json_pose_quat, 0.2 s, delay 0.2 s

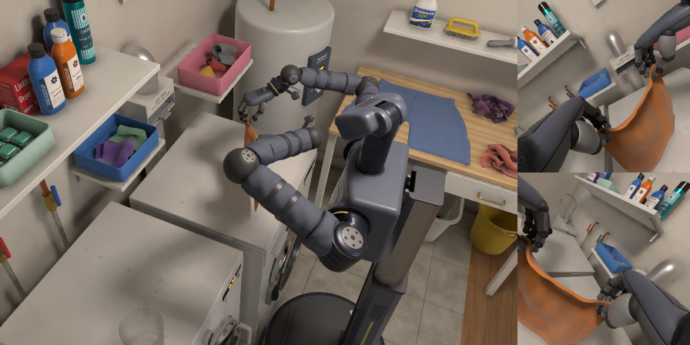R 493 -295 1134, 20 24 -95, 75 58 31, 3, tips 17 41 122, 21 59 124, 4 59 124, -12 55 121, -28 57 109. L 397 -132 1135, 31 -7 -95, -95 -6 -31, 0, tips 16 -41 123, 21 -56 125, 4 -56 124, -13 -52 122, -27 -53 110. Base. Camera 105 989 2224, 18 -68 -71, -95 -31 6
{"right": {"position": [0.493, -0.295, 1.134], "rotation": [0.038, 0.428, 0.889, 0.156], "gripper": 0.003, "thumb": [0.017, 0.041, 0.122], "index": [0.021, 0.059, 0.124], "middle": [0.004, 0.059, 0.124], "ring": [-0.012, 0.055, 0.121], "little": [-0.028, 0.057, 0.109]}, "left": {"position": [0.397, -0.132, 1.135], "rotation": [0.084, -0.716, 0.679, -0.138], "gripper": 0.000, "thumb": [0.016, -0.041, 0.123], "index": [0.021, -0.056, 0.125], "middle": [0.004, -0.056, 0.124], "ring": [-0.013, -0.052, 0.122], "little": [-0.027, -0.053, 0.110]}, "base": [0.000, 0.000, 0.000]}

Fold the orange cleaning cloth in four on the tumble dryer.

{"right": {"gripper": 0.000, "thumb": [0.016, 0.043, 0.121], "index": [0.021, 0.056, 0.124], "middle": [0.004, 0.059, 0.125], "ring": [-0.012, 0.056, 0.121]}, "left": {"thumb": [0.016, -0.046, 0.121], "index": [0.020, -0.051, 0.124], "middle": [0.004, -0.055, 0.124]}}
